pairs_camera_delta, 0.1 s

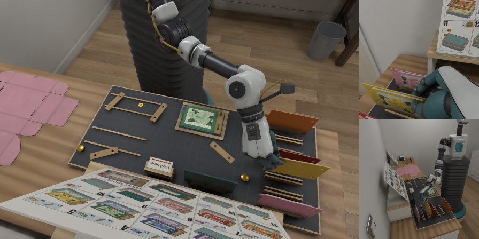R 266 109 616, 62 57 54, -27 80 -54, 1, tips 15 38 124, 24 54 126, 6 54 126, -10 42 56, -22 41 51. Base. Camera 725, -3 -53 -85

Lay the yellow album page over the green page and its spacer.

position x=-1 y=+0 z=-2 rotation rx=+0.3 ry=+0.4 rz=-0.2 grip=-1 thumb thumb_x=+1 thumb_y=+9 thumb_z=-3 index index_x=-1 index_y=-6 index_z=-2 middle middle_x=+0 middle_y=-5 middle_z=-2 ring ring_x=+0 ring_y=+0 ring_z=+0 little little_x=+0 little_y=+0 little_z=+0 | base forward=+0 left=+0 turn_left=+0.0
